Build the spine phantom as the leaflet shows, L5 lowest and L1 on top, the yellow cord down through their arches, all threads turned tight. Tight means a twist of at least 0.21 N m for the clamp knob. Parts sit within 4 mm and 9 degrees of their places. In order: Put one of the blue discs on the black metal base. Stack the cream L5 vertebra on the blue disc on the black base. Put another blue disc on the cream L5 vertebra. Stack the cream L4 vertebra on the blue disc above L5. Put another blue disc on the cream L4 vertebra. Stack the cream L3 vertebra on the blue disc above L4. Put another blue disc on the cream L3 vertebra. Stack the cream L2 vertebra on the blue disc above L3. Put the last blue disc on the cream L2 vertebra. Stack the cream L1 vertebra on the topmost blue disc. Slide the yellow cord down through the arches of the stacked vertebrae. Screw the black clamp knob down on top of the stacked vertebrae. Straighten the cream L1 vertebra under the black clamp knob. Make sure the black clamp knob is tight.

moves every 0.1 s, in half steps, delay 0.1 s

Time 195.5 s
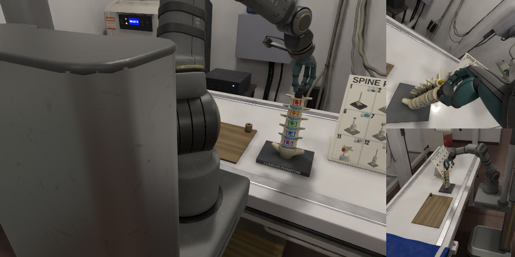C528 R584564436499600500589501545024t513522604i520559605m506559605e498493384

R502498501498616499500
R500498500498598499500t501512497m499494498
R500500500498558499500t501510498i499493499
Rm500495498
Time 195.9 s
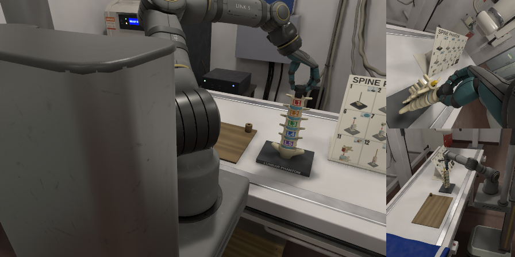C528 R584564437500600501597500474025t514522604i520559605m505559605e488513404

hold
hold
R500498500500496500500t500506499i499496499m500497499
R501498498500488500500t500501500i500499500m500499500
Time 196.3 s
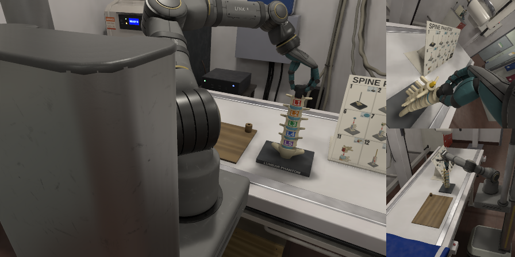C528 R584564437500600500594500465025t513521605i520559606m506559605e489515406

R501498498500464500500t500499500i500501500m500501500
R500500500500440500500t500498500i500502500m500502500e493450460
R500500500500426500500t499498500i500502500m500502500
R500500500498428499500t500497500i500503500m500503500
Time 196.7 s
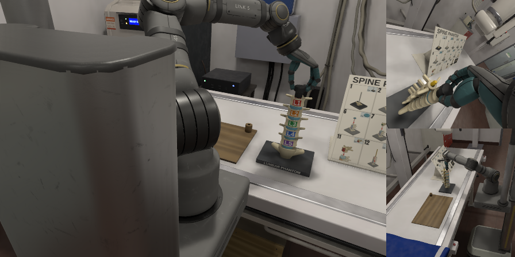C528 R584564436500600500599500485029t514519605i521560606m506560605e488510402

R501500498500450500500t500494500i500505500m500505500
Rt499495500i500503500
Rm500502500
R502498501
